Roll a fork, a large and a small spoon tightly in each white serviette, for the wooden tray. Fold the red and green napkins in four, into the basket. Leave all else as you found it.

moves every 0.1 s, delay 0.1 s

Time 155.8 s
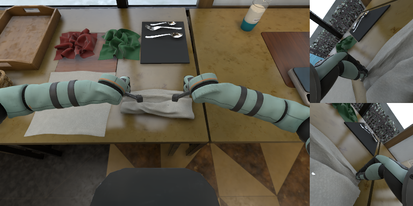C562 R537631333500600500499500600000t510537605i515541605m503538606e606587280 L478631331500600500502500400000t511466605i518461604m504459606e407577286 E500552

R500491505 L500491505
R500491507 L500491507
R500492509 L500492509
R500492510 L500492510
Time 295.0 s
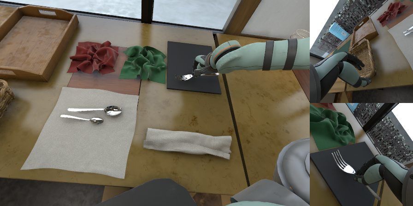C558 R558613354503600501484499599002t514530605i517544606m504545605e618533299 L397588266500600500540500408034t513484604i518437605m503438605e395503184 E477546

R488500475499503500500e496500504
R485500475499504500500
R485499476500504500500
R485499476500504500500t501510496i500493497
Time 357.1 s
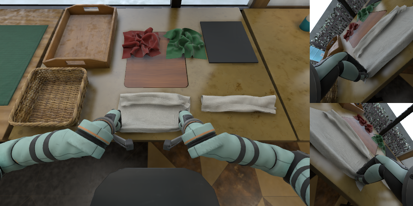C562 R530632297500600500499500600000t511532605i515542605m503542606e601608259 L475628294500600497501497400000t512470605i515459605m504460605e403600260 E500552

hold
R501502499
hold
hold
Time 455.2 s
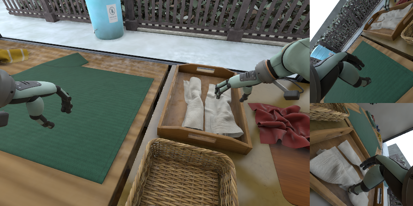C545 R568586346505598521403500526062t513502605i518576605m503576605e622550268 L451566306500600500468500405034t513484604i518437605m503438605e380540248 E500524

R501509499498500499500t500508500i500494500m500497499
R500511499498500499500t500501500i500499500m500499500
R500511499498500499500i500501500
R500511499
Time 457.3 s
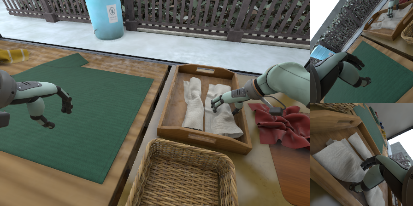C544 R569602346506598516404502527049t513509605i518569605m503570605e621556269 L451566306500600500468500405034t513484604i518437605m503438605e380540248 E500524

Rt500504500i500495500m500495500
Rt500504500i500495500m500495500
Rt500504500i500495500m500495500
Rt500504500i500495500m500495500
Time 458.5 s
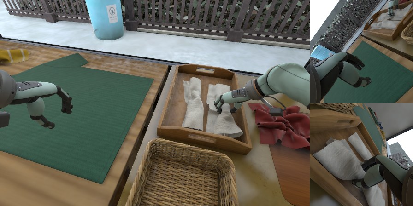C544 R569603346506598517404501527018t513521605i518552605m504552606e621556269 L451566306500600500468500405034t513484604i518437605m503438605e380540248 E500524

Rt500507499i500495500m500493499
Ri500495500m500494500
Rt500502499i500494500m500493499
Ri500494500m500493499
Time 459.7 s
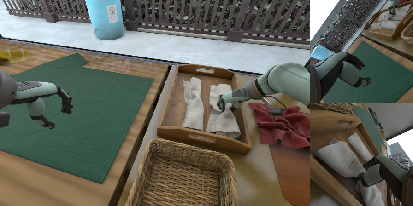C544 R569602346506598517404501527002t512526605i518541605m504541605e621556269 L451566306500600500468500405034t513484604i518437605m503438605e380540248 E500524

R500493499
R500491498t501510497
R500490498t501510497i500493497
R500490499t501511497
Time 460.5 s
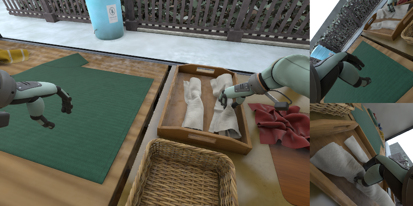C544 R569596346506598517404501527000t513528604i518541605m503541605e621553269 L451566306500600500468500405034t513484604i518437605m503438605e380540248 E500524

R500492499t501513496m500495498
hold
hold
hold
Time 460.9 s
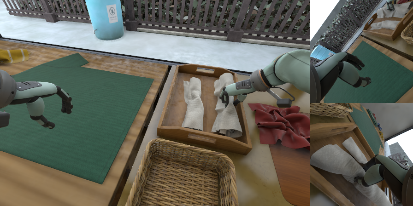C544 R569594346506598517404501527000t512528604i518540605m503541606e621553269 L451566306500600500468500405034t513484604i518437605m503438605e380540248 E500524

Rt502514496i499492496m501494497
hold
hold
hold
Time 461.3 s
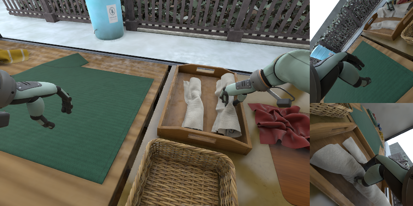C544 R569594346506598517404501527000t512528604i517541605m502541606e621553269 L451566306500600500468500405034t513484604i518437605m503438605e380540248 E500524

hold
hold
hold
hold
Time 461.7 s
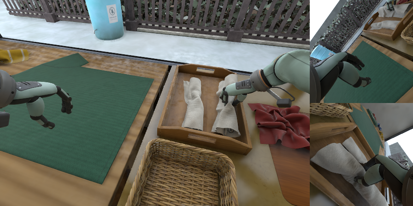C544 R569594346506598517404501527000t513528604i517541605m502541606e621553269 L451566306500600500468500405034t513484604i518437605m503438605e380540248 E500524

hold
hold
hold
hold
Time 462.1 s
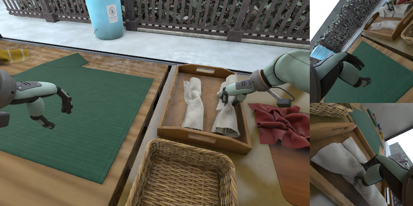C544 R569594346506598517404501527000t513528604i517541605m502541606e621553269 L451566306500600500468500405034t513484604i518437605m503438605e380540248 E500524

hold
hold
hold
hold
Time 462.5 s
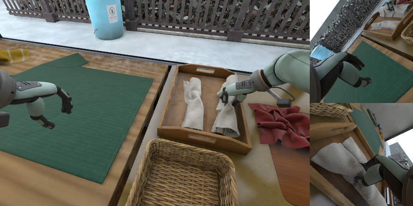C544 R569594346506598517404501527000t513528604i517541605m502541606e621553269 L451566306500600500468500405034t513484604i518437605m503438605e380540248 E500524

hold
hold
hold
hold
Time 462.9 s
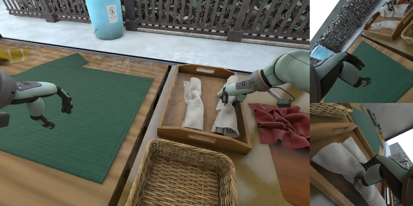C544 R569594346506598517404501527000t513528604i517541605m502540605e621553269 L451566306500600500468500405034t513484604i518437605m503438605e380540248 E500524

hold
hold
R500495499497500501500
R500492499495499502500
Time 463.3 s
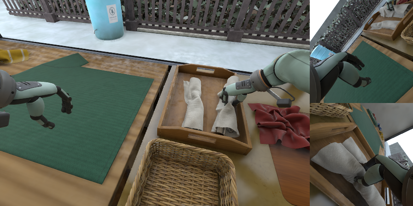C544 R569594346505599516404501527000t513528604i517541605m502540605e621552270 L451566306500600500468500405034t513484604i518437605m503438605e380540248 E500524

R499492499494499502500
R500492500494500502500
R500492500495501502500
R500492499495500502500
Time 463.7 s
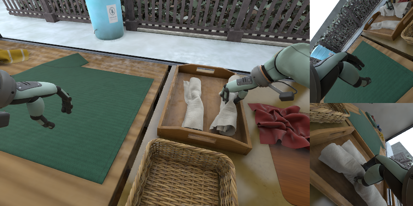C544 R569591346502600507403500526000t513528604i517541605m502540605e619551272 L451566306500600500468500405034t513484604i518437605m503438605e380540248 E500524

R500490499494500502500
R500489498494500502500
R499489498494500501500
R499488498494500501500
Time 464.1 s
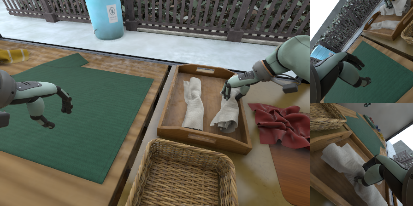C544 R569588346499600499403500526000t513528604i517541605m502540605e616550274 L451566306500600500468500405034t513484604i518437605m503438605e380540248 E500524

R500488497494500502500
R500489497495500502500
R500493498
hold
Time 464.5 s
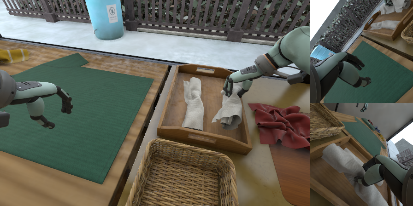C544 R569584345497599490403500526000t513528604i517541605m502540605e614548276 L451566306500600500468500405034t513484604i518437605m503438605e380540248 E500524

hold
hold
hold
hold
hold
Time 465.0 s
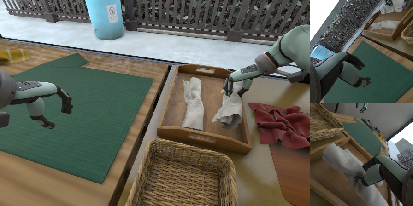C544 R569584345497599490403500526000t513528604i517541605m502540605e614548276 L451566306500600500468500405034t513484604i518437605m503438605e380540248 E500524

hold
R500492496498503500500
R501487494497507501500
R502485493497508501500
R502485492497507501500
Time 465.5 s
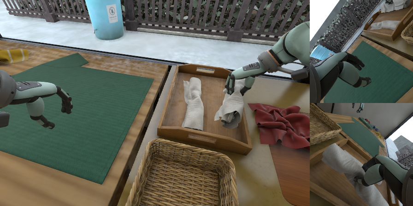C544 R569580343496599487406500534000t513528604i517541605m502540605e616546274 L451566306500600500468500405034t513484604i518437605m503438605e380540248 E500524

R501485492497507501500
R501485493497508501500
R497489491499510501500
R492494489500512501500
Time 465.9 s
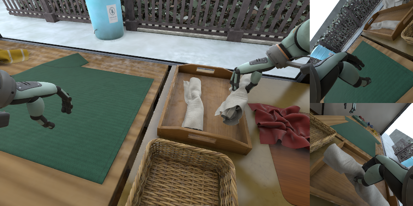C544 R569575340492599485411500546000t513528604i517541605m502540605e620543271 L451566306500600500468500405034t513484604i518437605m503438605e380540248 E500524

R490496489500514501500
R489496489500514500500
R489496489500513500500
R489496489500513501500e506491491
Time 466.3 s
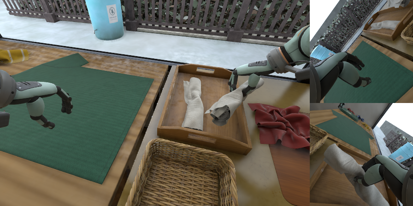C544 R564574336489599487422500563000t513528604i517541605m502540605e624540265 L451566306500600500468500405034t513484604i518437605m503438605e380540248 E500524

R489495489500514501500
R489495489499514500500
R489495489500513500500
R490496489500512500500
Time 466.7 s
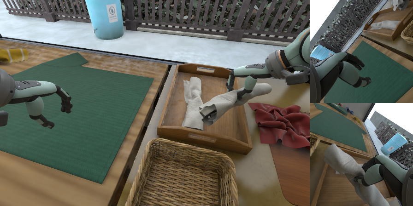C545 R559573331486599489437500578000t513528604i517541605m502540605e627536261 L451566306500600500468500405034t513484604i518437605m503438605e380539248 E500524

R494497493500508500500
hold
R500498499
hold
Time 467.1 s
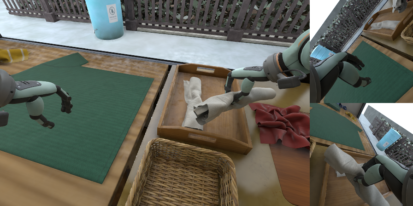C545 R558572330486599490443500582000t513528604i517541605m502540605e627535260 L451566306500600500468500405034t513484604i518437605m503438605e380539248 E500524

hold
hold
B499496498
B495488494
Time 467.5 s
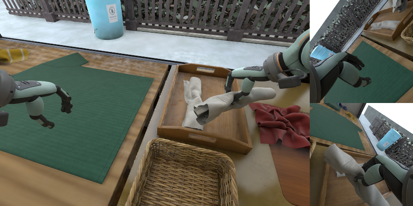C545 R558572330486599490443500582000t513528604i517541605m502540605e628535260 L451566306500600500468500405034t513484604i518437605m503438605e381539248 E500524

B491478489
B488468485
B485460481
B481453477
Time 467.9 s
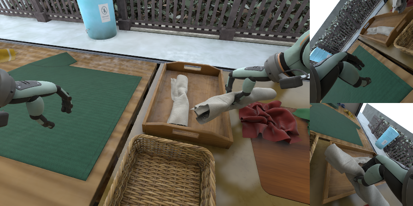C545 R558572329486599490443500582000t513528604i517541605m502540605e628534260 L451566306500600500468500405034t513484604i518437605m503438605e381539248 E500524

B478447473
B477442471
B476439470
B475439470
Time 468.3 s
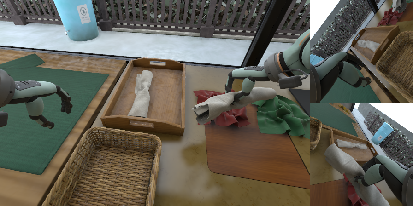C545 R558572329486599490443500582000t513528604i517541605m502540605e627535260 L451566306500600500468500405034t513484604i518437605m503438605e380539248 E500524

B475439470
B476441471
B478445473
B480451475
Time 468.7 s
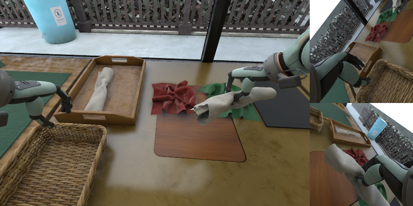C544 R558572330485598490443500582000t513528604i517541605m502540605e626535260 L451565306500600500468500405034t513484604i518437605m503438605e379540248 E500524

B483458479
B486465483
B490474487
B494484492
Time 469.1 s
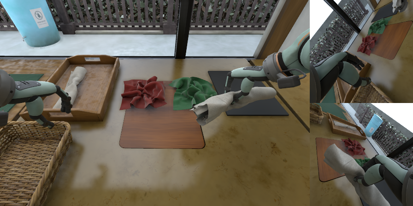C544 R557572330485598490443499582000t513528604i517541605m502540605e626535261 L450565306500600500468500405034t513484604i518437605m503438605e379540248 E500524

B498493497
hold
hold
hold
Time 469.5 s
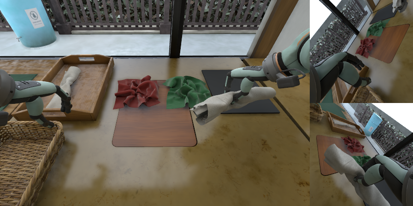C545 R558572330486599490443500582000t513528604i517541605m502540605e627535260 L451566306500600500468500405034t513484604i518437605m503438605e380539248 E500524

hold
hold
hold
hold
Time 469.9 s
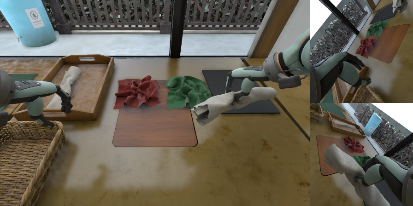C545 R558572330486598490443500582000t513528604i517541605m502540605e627535260 L451566306500600500468500405034t513484604i518437605m503438605e380540248 E500524

hold
hold
R486500495500504500500
R472503492500508500500
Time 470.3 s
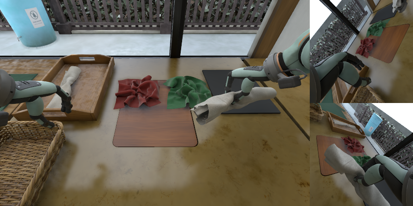C545 R555573329485598491445500583000t513528604i517541605m502540605e626535261 L451566306500600500468500405034t513484604i518437605m503438605e380539248 E500524

R466504491500510500500
R466504491500510500500
R467504491500509500500
R467504491500510500500
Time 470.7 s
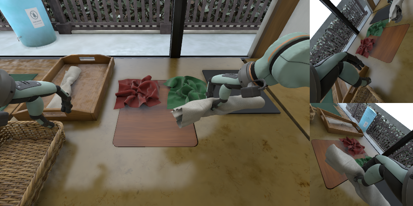C545 R541575325485599493458500591000t513528604i517541605m502540605e621534268 L451566306500600500468500405034t513484604i518437605m503438605e380539248 E500524

R467504491500510500500
R467504491500510501500
R467505491500510501500
R467505491500509500500
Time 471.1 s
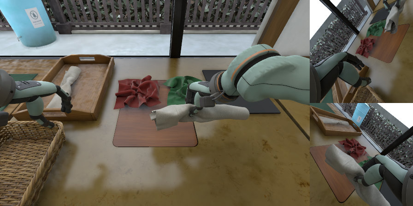C545 R526578322483598495472500596000t513528604i517541605m502540605e611534277 L451566306500600500468500405034t513484604i518437605m503438605e380539248 E500524

R467504491500509500500
R467504491500510500500
R468504491500510500500
R468504491500510501500
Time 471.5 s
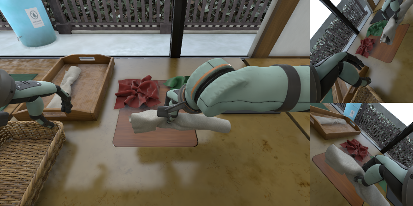C545 R512581318484599497486500599000t513528604i517541605m502540605e597533286 L451566306500600500468500405034t513484604i518437605m503438605e380539248 E500524

R467504490501510501500
R470504491501509500500
R482502494500505500500
hold
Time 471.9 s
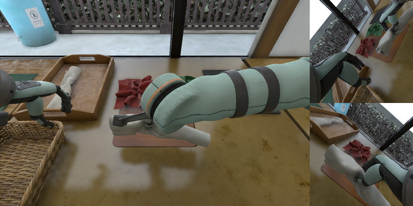C545 R500583315483599500498500600000t513528604i517541605m502540605e582531291 L451566306500600500468500405034t513484604i518437605m503438605e381539248 E500524

R501498499
hold
hold
hold
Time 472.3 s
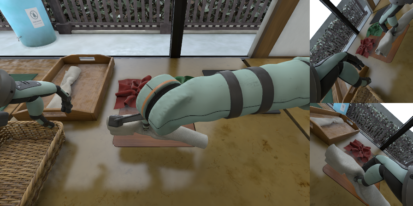C545 R499583315483599500498500600000t513528604i517541605m502540605e582531291 L451566306500600500468500405034t513484604i518437605m503438605e380539248 E500524

hold
L501499499
R501499499
Re499497498 L501499499e501499501
R501499499e499495496 L501499499e501496499
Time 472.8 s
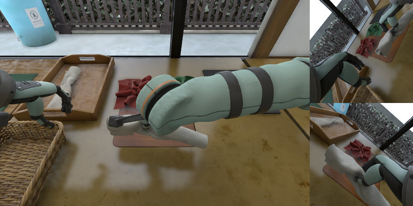C544 R499585316483599500498500600000t513528604i517541605m502540605e582531291 L451567307500600500468500405034t513484604i518437605m503438605e380540248 E500524

Re499495495 Le501495498
Re499496495 L501500498e502496498
Re498495494 Le502495497
Re498494493 Le503494497
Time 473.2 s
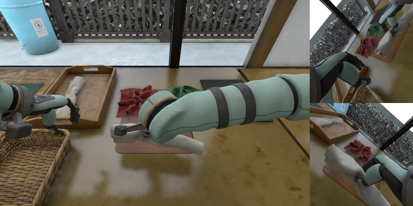C541 R499595322483599500498500600000t513528604i517541605m502540605e581538294 L451577313500600500468500405034t513484604i518437605m503438605e381547252 E500524

Re498494492 Le503494496
Re497493492 Le503494496
Re497493492 Le503494496
R501499499e497493492 L501499499e504495496
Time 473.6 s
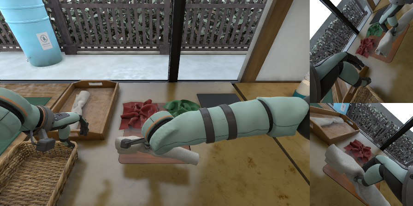C538 R499608329483599500498500600000t513528604i517541605m502540605e580547298 L451590320500600500468500405034t513484604i518437605m503438605e381556257 E500524

Re497493492 Le504495496
R501498499e497494494 Le503495497
Re498496495 L501498499e503497498
R501497499 L501497499e503499499
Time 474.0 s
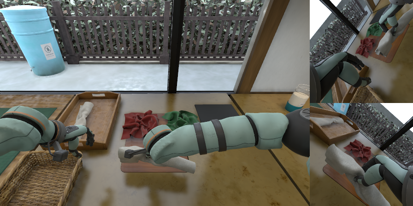C536 R499617335483599499498500600000t513528604i517541605m502540605e579554301 L451600326500600500468500405034t513484604i518437605m503438605e382563261 E500524

Le501497499
hold
hold
R501497499
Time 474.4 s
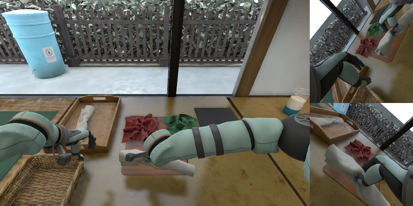C535 R499619336483599499498500600000t513528604i517541605m502540605e578555301 L451602327500600500468500405034t513484604i518437605m503438605e383564261 E500524

hold
hold
hold
hold
E500514
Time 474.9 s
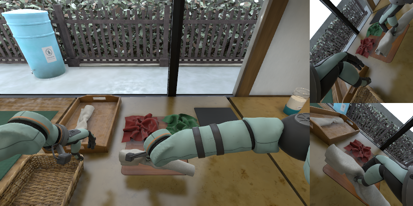C535 R499619336483599500498500600000t513528604i517541605m502540605e578555301 L451601327500600500468500405034t513484604i518437605m503438605e383564261 E500524

E500541
E500572
E500591
E500590
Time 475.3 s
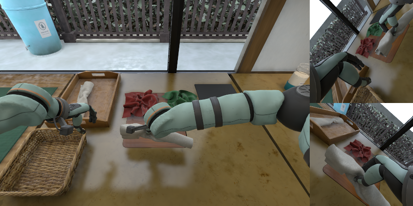C549 R499614338483599500498500600000t513528604i517541605m502540605e578550304 L451596329500600500468500405034t513484604i518437605m503438605e383559264 E500538

E500566
hold
hold
hold
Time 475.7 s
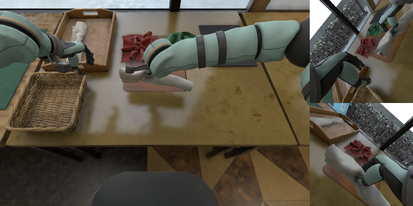C562 R499610342483599500498500600000t513528604i517541605m502540605e578546307 L451592333500600500468500405034t513484604i518437605m503438605e383555267 E500551

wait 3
R501499500
R499502503500499500500
R498506507500496499500
R498508509500495499500
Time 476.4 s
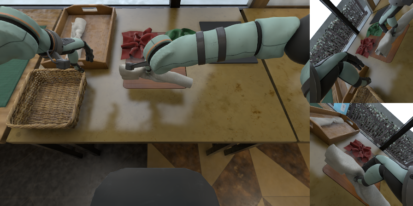C562 R499611343483599499497500600000t513528604i517541605m502540605e578547307 L451592333500600500468500405034t513484604i518437605m503438605e382555268 E500552

R498509509501495500500
R498509508501495500500
R498508508500495499500
R497508509500495499500
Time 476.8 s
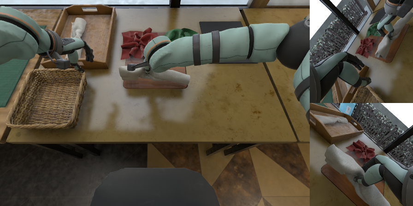C563 R497616347485599498489500599000t513528604i517541605m502540605e576550307 L451592333500600500468500405034t513484604i518437605m503438605e383555267 E500552

R497508508501496499500
R498509502501498499500
R499510497500499499500
R500510494500499498500
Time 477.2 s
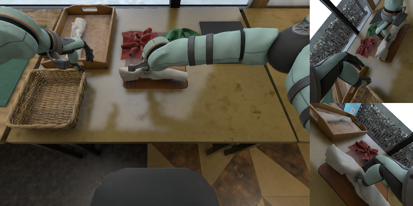C563 R496621350487599498484500599000t513528604i517541605m502540605e574554307 L451592333500600500468500405034t513484604i518437605m503438605e383555267 E500552

R500510493501500498500
R500509492
R501508491
R501507491
